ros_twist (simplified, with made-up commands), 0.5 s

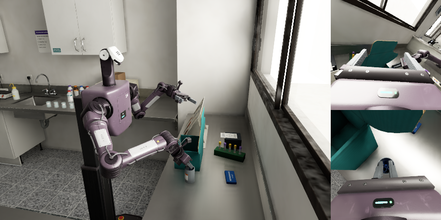R 525 -64 102, 40 43 -81, 74 -68 0, 16. L 468 262 371, 73 -67 -12, -62 -72 31, 110. Base. Camera 688 -1168 837, -24 91 -34, 97 25 -3

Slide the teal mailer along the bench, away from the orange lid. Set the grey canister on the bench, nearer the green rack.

right_twist: {linear: {x: -0.064, y: -0.045, z: 0.031}, angular: {x: 0.03, y: -0.02, z: -0.35}}
right_gripper: {position: 0.062}
left_twist: {linear: {x: 0.009, y: -0.004, z: -0.119}, angular: {x: 0.39, y: 0.48, z: 0.31}}
left_gripper: {position: 0.062}
cmd_vel: {linear: {x: 0.000, y: 0.000}, angular: {z: 0.000}}
